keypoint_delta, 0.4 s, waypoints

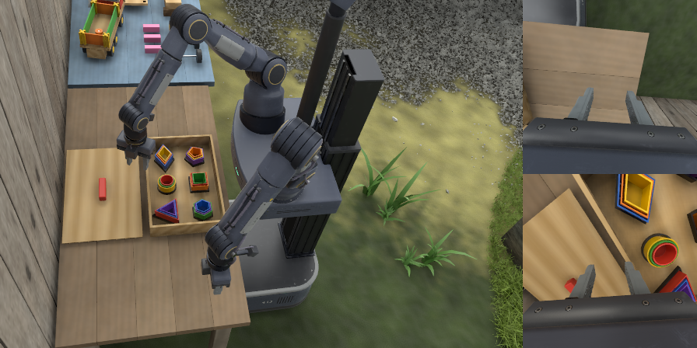R -212 1346 1041, 0 100 0, 96 0 -28, 46. L 64 1308 624, 0 100 0, 18 0 -98, 50. Base. Camera 1439, 11 79 61, 99 -14 0

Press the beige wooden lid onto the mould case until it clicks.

R392526435504499469498499528 L500500501501500499501500499 B500500500
